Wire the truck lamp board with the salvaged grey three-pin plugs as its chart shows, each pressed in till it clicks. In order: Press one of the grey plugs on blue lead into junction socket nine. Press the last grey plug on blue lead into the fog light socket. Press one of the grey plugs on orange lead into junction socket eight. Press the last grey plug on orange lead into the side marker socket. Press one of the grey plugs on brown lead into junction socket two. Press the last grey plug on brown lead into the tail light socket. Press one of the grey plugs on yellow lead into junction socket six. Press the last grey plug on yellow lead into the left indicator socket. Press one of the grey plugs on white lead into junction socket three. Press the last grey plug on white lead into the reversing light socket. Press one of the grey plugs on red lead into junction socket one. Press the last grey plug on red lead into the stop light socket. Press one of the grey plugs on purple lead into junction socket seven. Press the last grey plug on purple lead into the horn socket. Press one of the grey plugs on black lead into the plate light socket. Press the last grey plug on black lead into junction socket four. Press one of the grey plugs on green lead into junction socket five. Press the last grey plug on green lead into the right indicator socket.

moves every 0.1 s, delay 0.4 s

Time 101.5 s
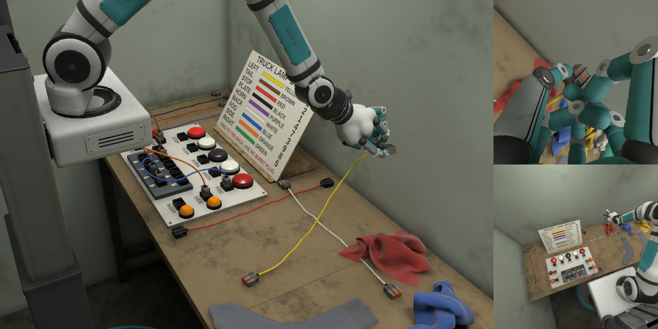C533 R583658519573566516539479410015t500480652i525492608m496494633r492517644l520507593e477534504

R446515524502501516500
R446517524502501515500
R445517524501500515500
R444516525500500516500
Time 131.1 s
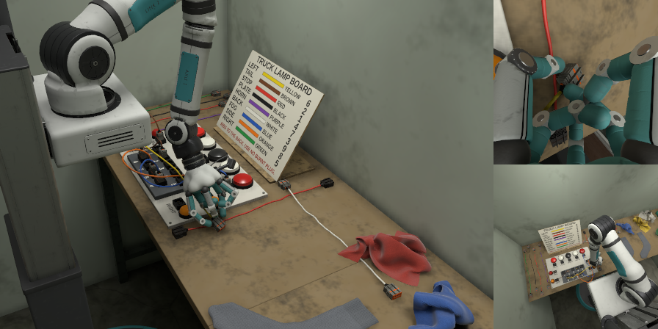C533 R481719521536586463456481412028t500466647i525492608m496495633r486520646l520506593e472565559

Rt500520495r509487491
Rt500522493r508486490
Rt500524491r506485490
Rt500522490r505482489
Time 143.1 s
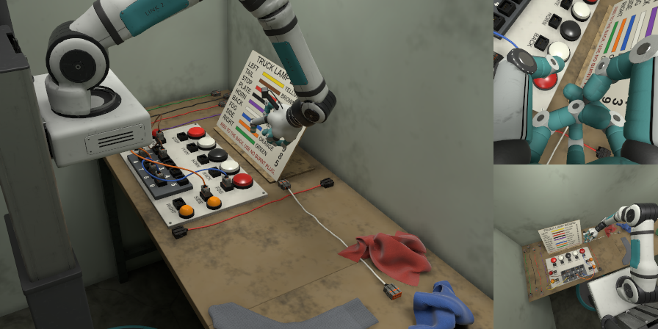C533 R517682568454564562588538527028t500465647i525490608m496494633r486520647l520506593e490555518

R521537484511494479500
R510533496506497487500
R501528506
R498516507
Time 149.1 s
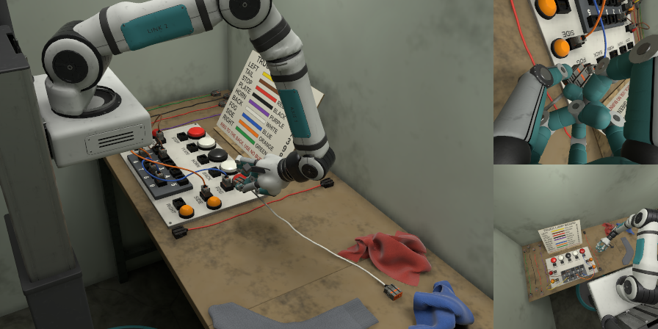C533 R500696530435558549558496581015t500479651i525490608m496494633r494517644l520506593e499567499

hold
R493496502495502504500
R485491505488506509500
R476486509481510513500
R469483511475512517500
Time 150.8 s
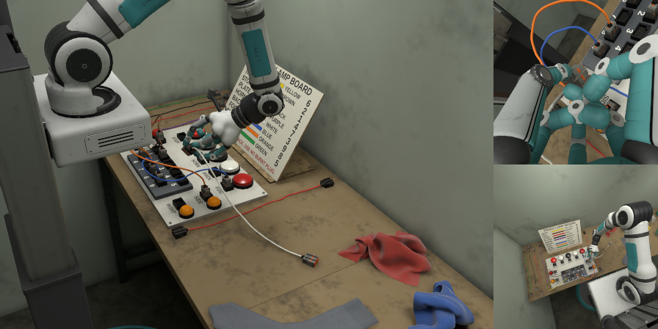C533 R462681556421561498561579491015t500479651i525490608m496494633r494517644l520506593e476547539

R501494547476523481500
R503499538478526482500
R494513524485521487500
R480530510495513492500
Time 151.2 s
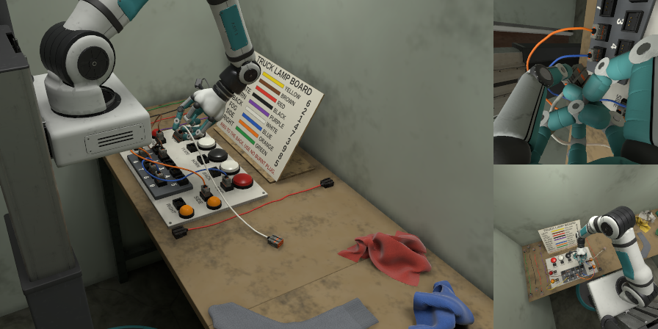C533 R455679573431570480568553450015t500479651i525490608m496494633r495517644l520506593e465546551

R472542499500506496500
R471545491501502498500
R478542490
R488534494
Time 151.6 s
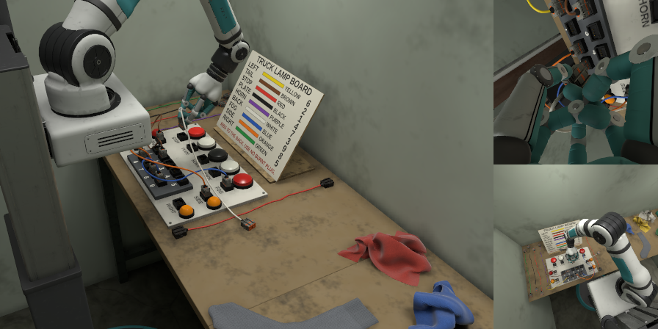C533 R455681591443579477555515418015t500479651i525490608m496494633r494517644l520506593e458547558

R496521497
R499507498
hold
hold
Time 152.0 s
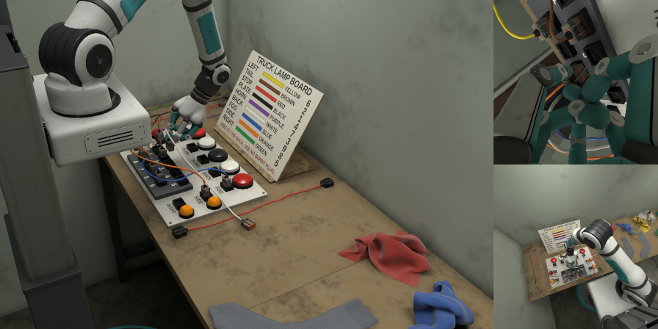C533 R443702589445581479551513415015t500479651i525490608m496494633r494517644l520506593e457559567

hold
hold
hold
R501499498
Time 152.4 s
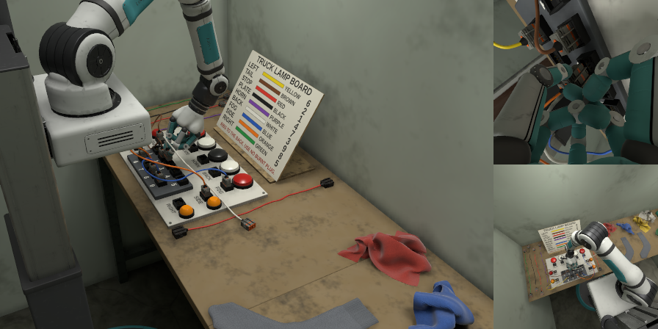C533 R443705589445581480551513415015t500479651i525490608m496494633r494517644l520506593e457560567

hold
R500499498
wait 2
R499504498
R499509497500499501500
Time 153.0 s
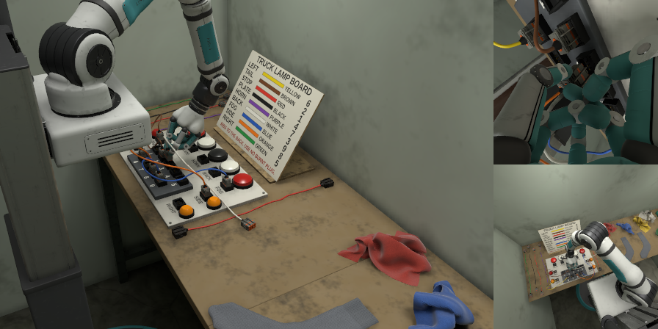C533 R443705588445581480551513415015t500479651i525490608m496494633r494517644l520506593e457560567

R499508498
R500505498
R500503499
R499503498
R499505497502500501500
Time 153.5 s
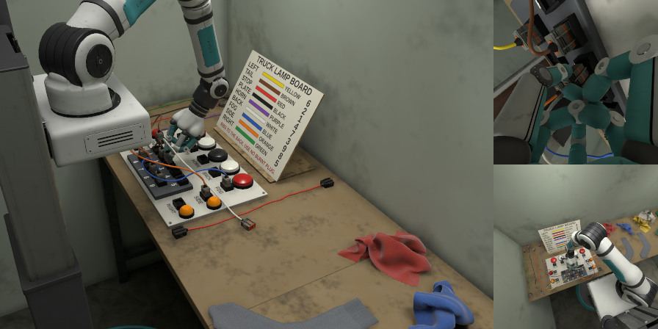C533 R443708588445581479552514415015t500479651i525490608m496494633r494517644l520506593e458562568

R500505497503500502500
R499505499498500499500
R497506501493500496500
R498507498500500499500
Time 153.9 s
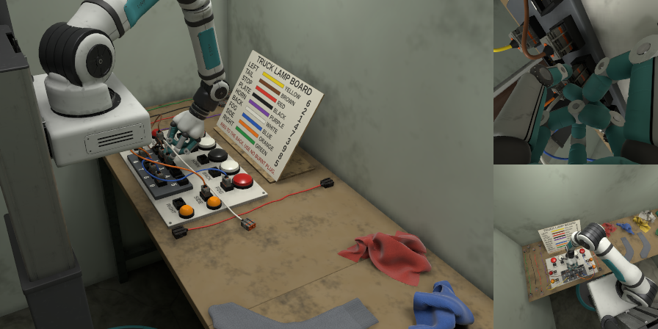C533 R443710588444581480552514415015t500479651i525490608m496494633r494517644l520506593e458564569

R500507495507500503500
R499505497501500500500
R496505500493500496500
R497506498499500499500
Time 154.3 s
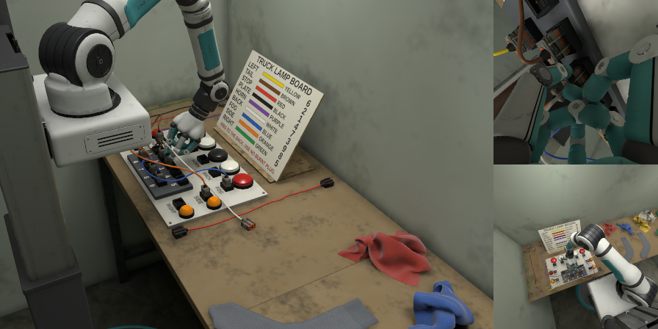C533 R443711588445581478552513415015t500479650i525490608m495494633r493517644l520506593e458566569

R499506495508500503500m502501501
R498507496501500500500m503502502
R496507500491500495500m504502503
R496506499494500496500m504503505
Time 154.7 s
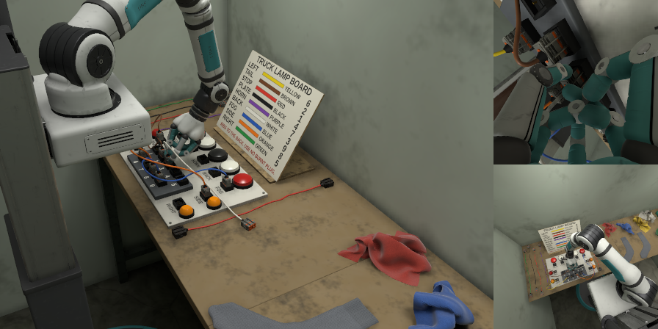C533 R443712588445580477552511415016t500480650i525490608m495494632r493518644l520506593e458566570

R497506497502501500500m505504506
R498507496504501501500m506504507
hold
hold
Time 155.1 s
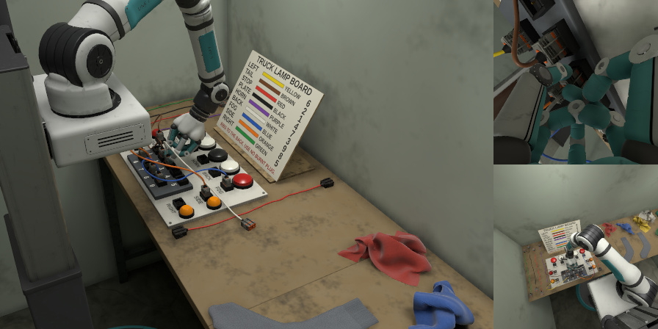C533 R443712588446580476552510415016t500480650i525490608m495494632r492517644l520506593e458567570

R497503497m501501501
R497499497t500513494r504487494
R497498497m500502501
R498497497
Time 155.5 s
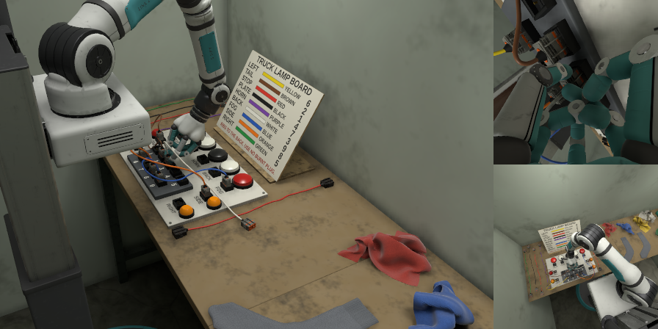C533 R443712588444580479551514415016t500479650i525490608m495493632r492517643l520506593e459567569

Rm500501501
Rr502486494
hold
hold
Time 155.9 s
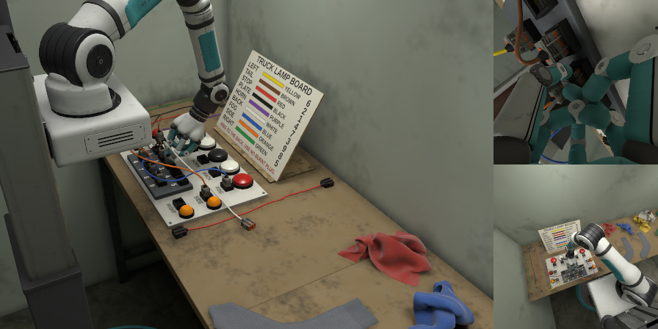C533 R443711588445581479551513415016t500479650i525490608m496494633r493518644l520506593e458566569

Rm501500500r500501500
hold
Rr499500500
Rt500507497r499500500
hold
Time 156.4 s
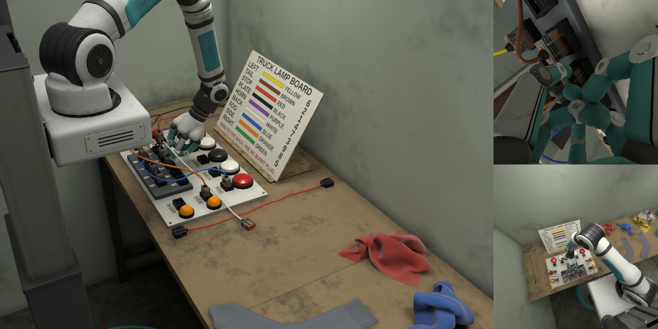C533 R443711588445581480551513415015t500479650i525490608m495494633r493518644l520506593e458565569

Rr499500500
hold
Rr498500500
Rt500504498
Rm499500500
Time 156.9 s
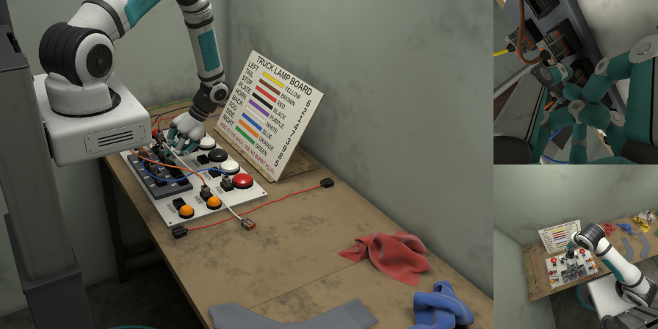C533 R443711588445581480551513415017t500480650i525490608m496494633r492522644l520506593e458565569

hold
Rr499500500
R500497498m500500501r499500500
R501489498t500503499
R504478499m501500500
R512466503m501500500
R520456506r498500500
R526451509500500501500r498501501
R530448510r499500501
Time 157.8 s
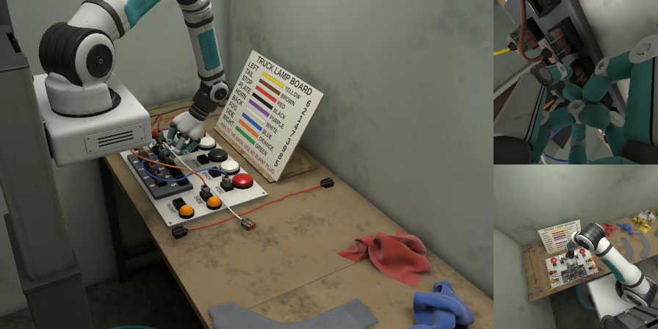C533 R443709588445581479551513415018t500480650i525490608m495494633r491522644l520506593e458564569

R532447510r499499500
R533449509500501501500r499499500
R532458502502507501500r499499500
R529471492505515500500r499499500
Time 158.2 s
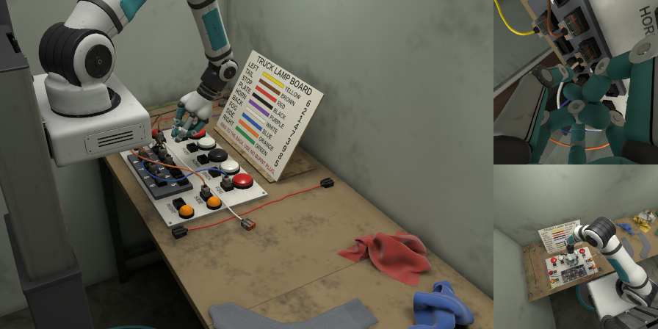C533 R453689592444581480551514415017t500483649i525490608m496494633r489522645l520506593e458549560

R522489481509525496500r499499500
R516504472510532493500r499499500
R512514465508535490500r499499500
R511520462504536487500r499499500
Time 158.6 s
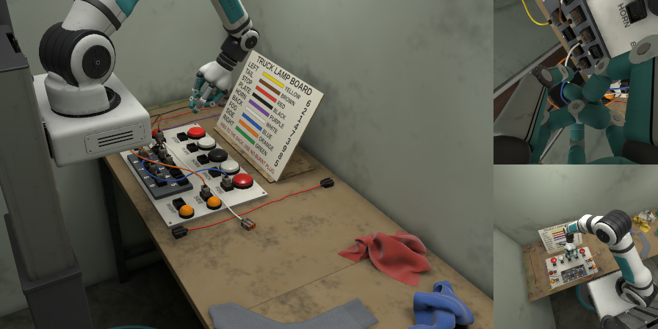C533 R465671595443581484547515413016t500483649i525490608m496494633r488521645l520506593e459542553

R510520463500534482500r499499500
R508518466496530479500r500499500
R505514472493521482500
R504510479492513486500
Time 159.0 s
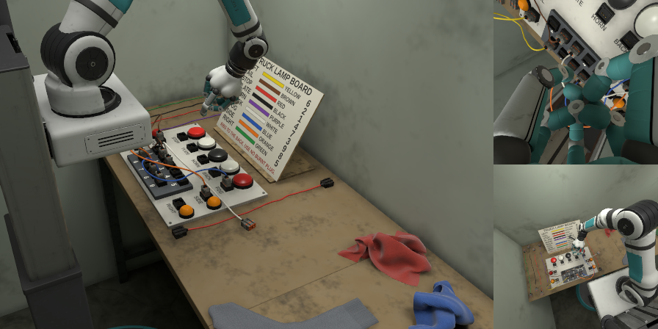C533 R474671585452586519507525403016t500483649i525490608m496494633r487520645l520506593e461532537

R505508484492509488500
R504509485492509488500
R505511483490509486500
R506516476482510482500
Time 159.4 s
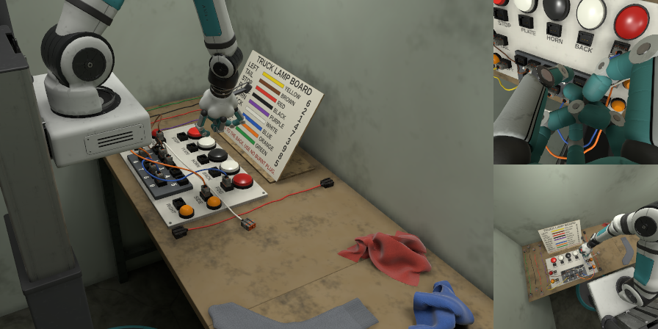C533 R479680570490596528469524408016t500483649i525490608m496494633r486519645l520506593e456525530

R508520471474511478500
R509524470469511478500
R510527471468511481500
R509527475470511483500
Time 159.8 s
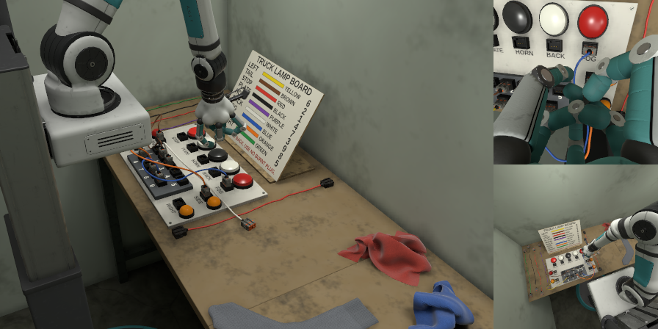C533 R482684563509598516462519410016t500483649i525490608m496494633r487519645l520506593e454525533

R508525480472511485500
R508526482475512487500
R508529482478513489500
R508530482486509493500
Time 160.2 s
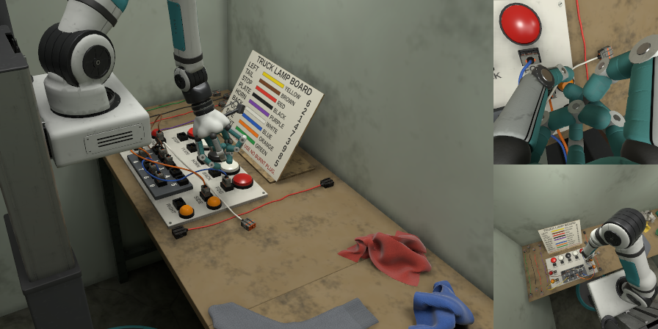C533 R487694549537588471449494414016t500483649i525490608m496494633r487519645l520506593e454538553

R507528485495504497500
R505517490
R502506496
hold
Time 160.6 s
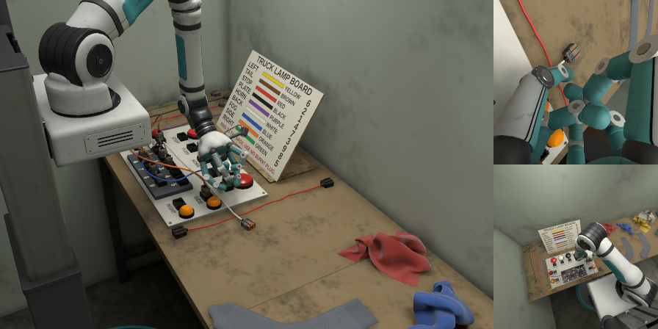C533 R491705540543562434431475432016t500483649i525490608m496494633r487519645l520506593e457565570

hold
Rt500499500
hold
hold
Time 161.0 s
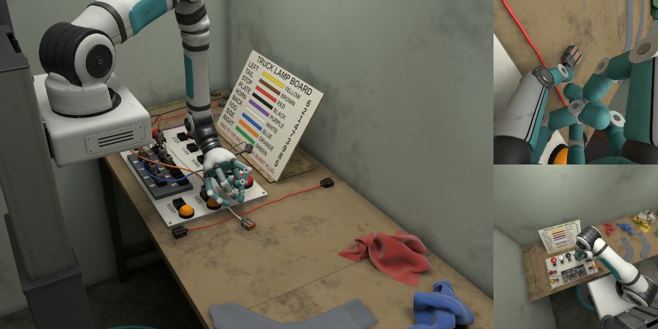C533 R493713535542558430428474436016t500483649i525490608m496494633r487519645l520506593e461575571

Rt500499500
hold
Rt500499500
Rt500499500
hold
Rt500499500
Rt500499500
Rt500499500
Rt500499500
Rt500499500
Rt500499500
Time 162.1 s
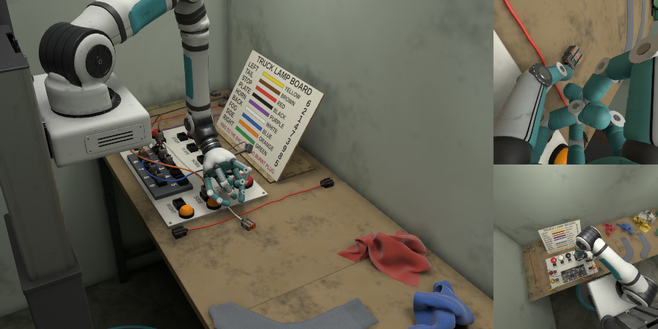C533 R493713536542558430428474436018t500479649i525490608m496494633r487519645l520506593e461575571

Rt500499500
Rt500499500
Rt500499500
Rt500499500
Rt500499500
Rt500499500
Rt500499500
Rt500499500
Rt500499500
Rt500499500
Rt500499500
R500500498t500488500r499501502
R504502492500499500500t500487499
R508504485500499499500t500491499
R510505482500499499500t500500497
R510506482500498499500t500503497
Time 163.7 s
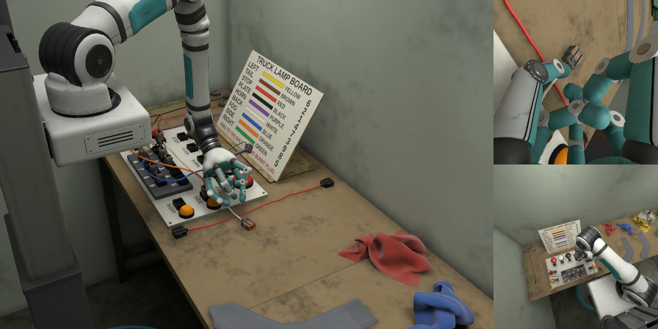C533 R493713536542558430428474436020t500476649i525490608m496494633r487519645l520506593e461575571

R509508483499498498500t500502498
R508511486
R505513492500499499500t500498501
R501513496
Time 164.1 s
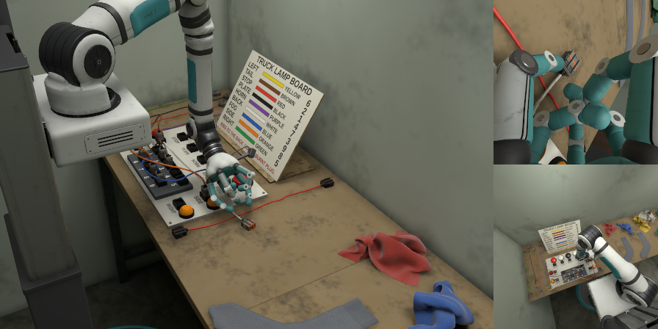C533 R497715530543557430429475435028t500466647i525490608m496494633r486520647l520506593e467578568

R499508498
hold
hold
Rt500510500r505493500
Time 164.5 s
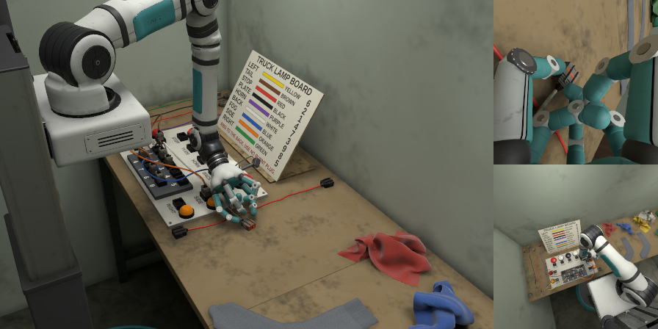C533 R500720525546556431429475434028t500466646i525490608m496494633r486520647l520506593e470584567

Rt500511503r508489495
Rt500513501r510486491
Rt500516498r510486491
Rt500518496r508486490
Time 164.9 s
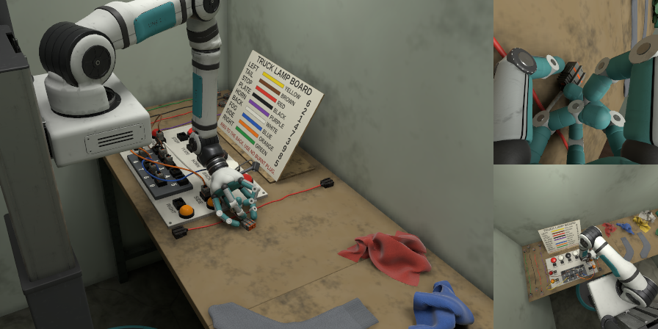C533 R500722525546556431430475433028t500466646i525490608m496494633r486520647l520506593e470585567

Rt500519495r506485490
Rt500522492
Rt500521492r504483490
Rr505482489
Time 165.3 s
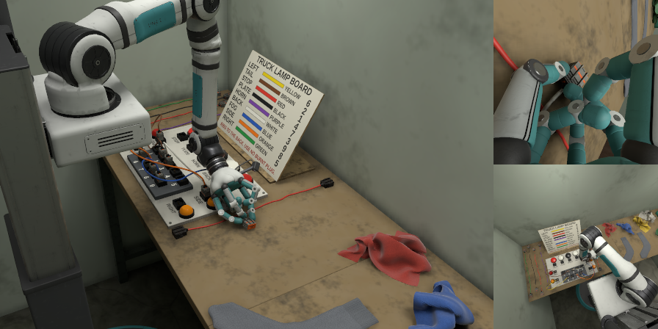C533 R500722525546556431430475433016t500475650i525490608m496494633r494514644l520506593e470585567

Rr505480488
hold
hold
hold
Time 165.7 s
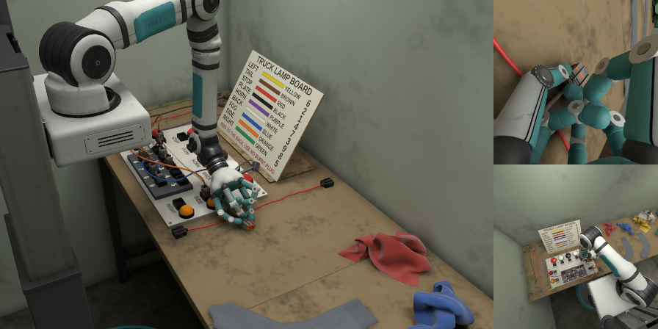C533 R500722525546556431430475433015t500478652i525490608m496494633r494516645l520506593e470585567

hold
hold
R500500498
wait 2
R500485499
R500469501501499501500
R499463508509496505500
R498465514517492510500
R499470520524491514500
